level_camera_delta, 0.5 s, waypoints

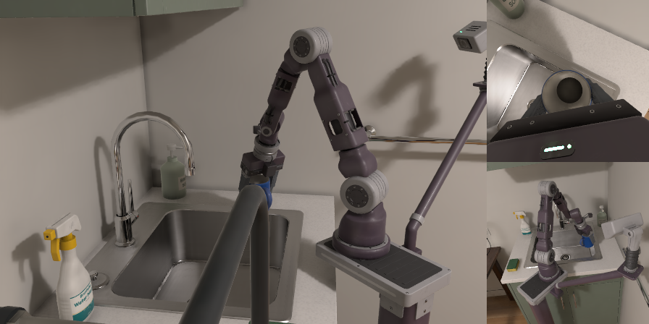R 26 532 1274, -18 94 30, 86 0 51, 78. Camera 1520, 0 32 95, 100 2 0

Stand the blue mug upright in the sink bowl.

R380603373500446500488
